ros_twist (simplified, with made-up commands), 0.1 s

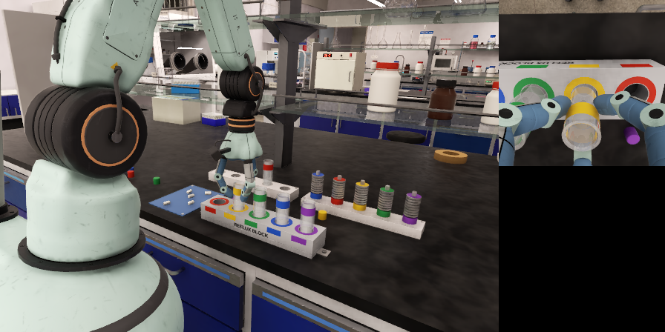R 311 -17 899, -1 0 -100, 52 85 -1, 23, tips 0 -20 145, 18 10 145, -15 10 144. Base. Camera -284 -437 1205, 79 53 -31, 56 -83 2

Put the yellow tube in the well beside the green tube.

twist: {linear: {x: 0.000, y: 0.000, z: 0.000}, angular: {x: 0.00, y: 0.00, z: 0.00}}
gripper: {position: 0.008}
thumb: {thumb_x: 0.000, thumb_y: -0.044, thumb_z: 0.030}
index: {index_x: 0.052, index_y: 0.031, index_z: 0.040}
middle: {middle_x: -0.039, middle_y: 0.022, middle_z: 0.030}
cmd_vel: {linear: {x: 0.000, y: 0.000}, angular: {z: 0.00}}
